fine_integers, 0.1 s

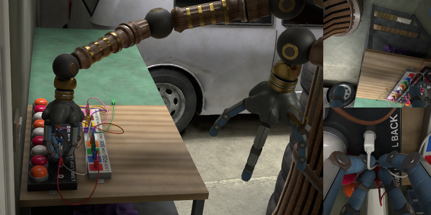R 844 -63 59, 4 24 -97, -57 80 18, 14, tips 0 -18 179, 17 0 179, -1 16 178, -20 3 181. L 395 368 322, 5 -20 -98, 53 83 -15, 195, tips 0 110 179, 110 0 179, 0 -110 179, -110 0 179. Base. Camera 892 1336 885, -23 -88 -42, -97 21 10
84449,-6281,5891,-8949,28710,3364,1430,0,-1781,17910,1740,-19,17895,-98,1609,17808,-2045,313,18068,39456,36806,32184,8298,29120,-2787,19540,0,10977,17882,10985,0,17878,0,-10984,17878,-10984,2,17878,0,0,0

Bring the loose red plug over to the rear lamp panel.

84490,-6353,6029,-9230,29362,1619,70,0,-1791,17915,1751,-26,17894,-1115,326,17021,-122,1154,16899,39464,36768,32203,8298,29115,-2779,19540,0,10978,17881,10986,0,17878,0,-10986,17877,-10985,2,17878,19,-5,0
